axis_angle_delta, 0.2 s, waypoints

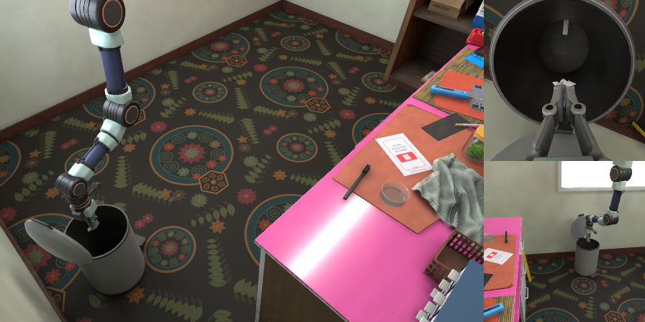R 308 -47 394, -1 0 -100, -10 99 0, 2. Base. Camera 820 729 1546, -64 -23 -73, -33 94 0

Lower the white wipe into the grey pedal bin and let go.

position: 0.1 0.0 -5.1; rotation: -0.11 -0.99 -0.04 0.5; gripper: 0.5
base: 0.0 0.0 0.0
